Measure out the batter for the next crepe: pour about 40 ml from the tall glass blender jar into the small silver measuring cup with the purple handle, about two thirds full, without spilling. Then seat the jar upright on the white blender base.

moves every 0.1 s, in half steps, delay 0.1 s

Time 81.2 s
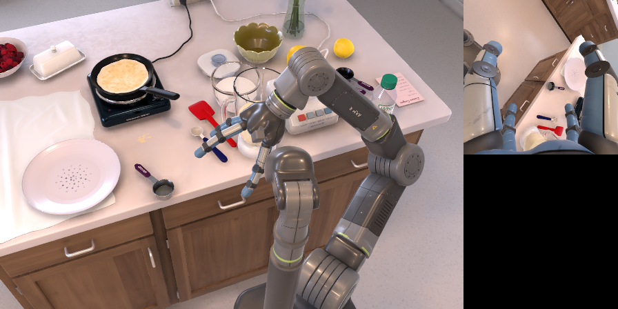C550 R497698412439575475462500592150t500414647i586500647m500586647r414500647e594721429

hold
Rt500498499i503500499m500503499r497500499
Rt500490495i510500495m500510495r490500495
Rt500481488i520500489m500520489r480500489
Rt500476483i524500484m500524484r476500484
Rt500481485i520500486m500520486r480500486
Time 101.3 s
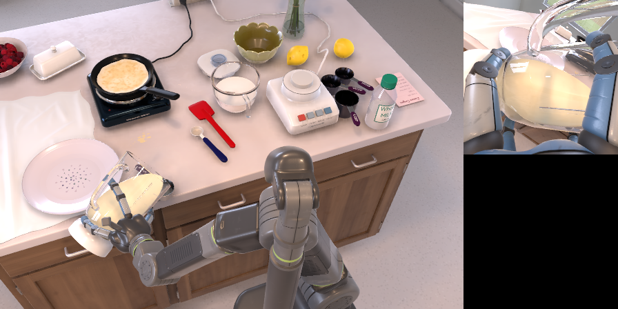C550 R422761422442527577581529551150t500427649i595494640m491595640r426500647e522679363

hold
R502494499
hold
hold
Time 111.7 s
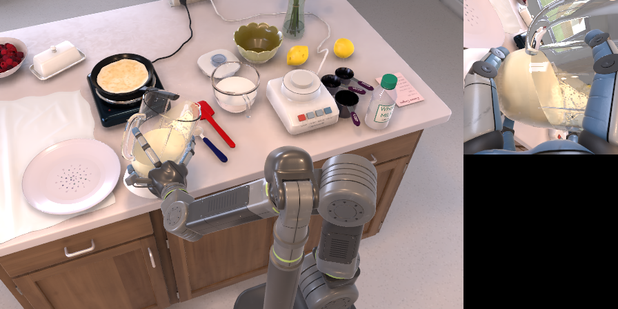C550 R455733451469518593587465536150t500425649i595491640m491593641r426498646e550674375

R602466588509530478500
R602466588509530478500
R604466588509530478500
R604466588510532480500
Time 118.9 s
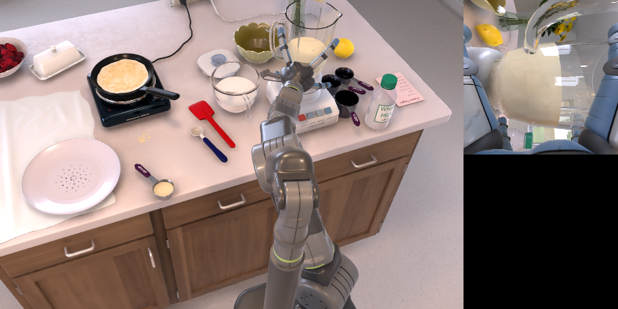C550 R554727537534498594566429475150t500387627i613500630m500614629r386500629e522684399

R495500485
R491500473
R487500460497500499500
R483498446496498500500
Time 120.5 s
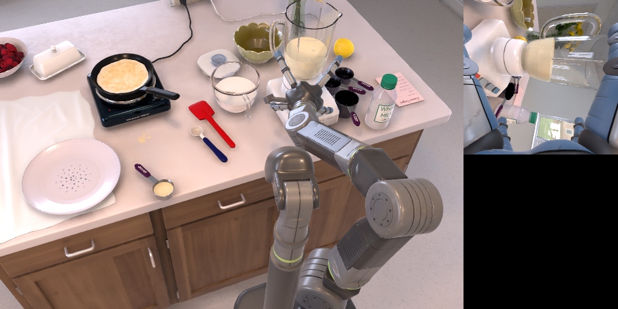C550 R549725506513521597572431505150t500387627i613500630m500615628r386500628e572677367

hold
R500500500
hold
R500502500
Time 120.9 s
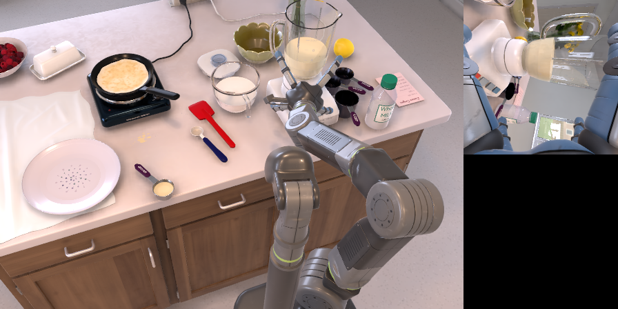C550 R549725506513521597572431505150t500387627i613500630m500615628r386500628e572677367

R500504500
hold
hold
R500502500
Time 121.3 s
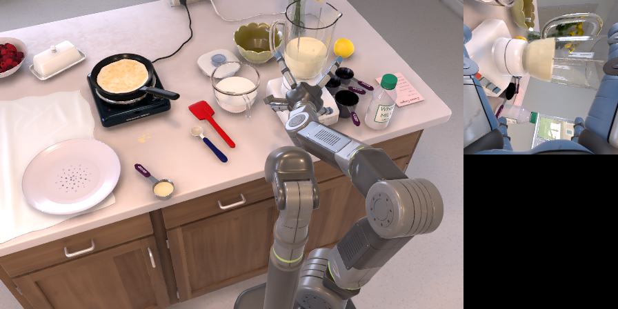C550 R549725506513521597572431505150t500387627i613500630m500615628r386500628e572677367

hold
hold
hold
hold
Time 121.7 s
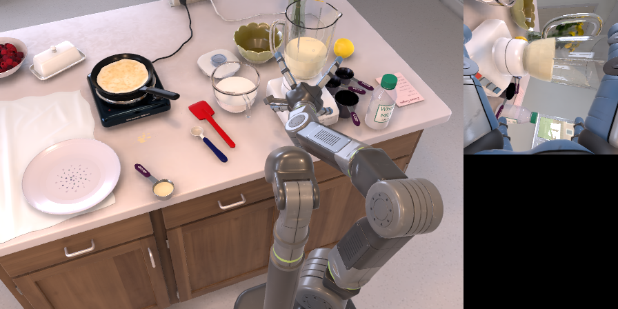C550 R549725506513521597572431505150t500387627i613500630m500615628r386500628e572677367

hold
hold
hold
hold
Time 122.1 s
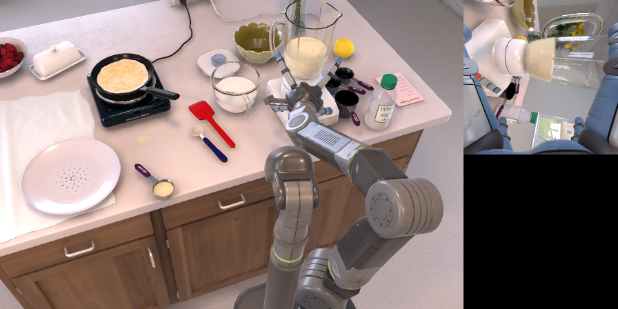C550 R549725506513521597572431505150t500387627i613500630m500615628r386500628e572677367

hold
hold
hold
hold
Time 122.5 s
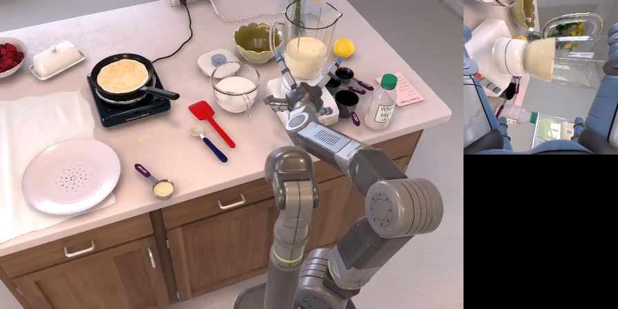C550 R549725506513521597572431505150t500387627i613500630m500615628r386500628e572677367

hold
hold
hold
hold
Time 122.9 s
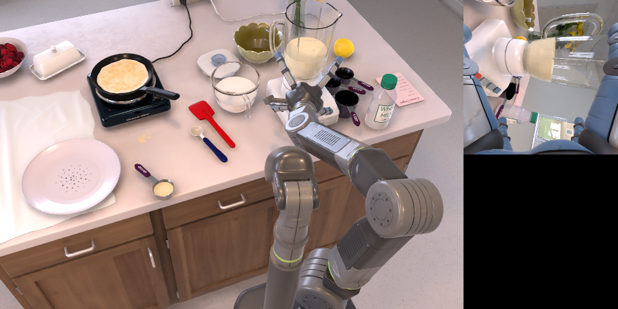C550 R549725506513521597572431505150t500387627i613500630m500615628r386500628e572677367

done
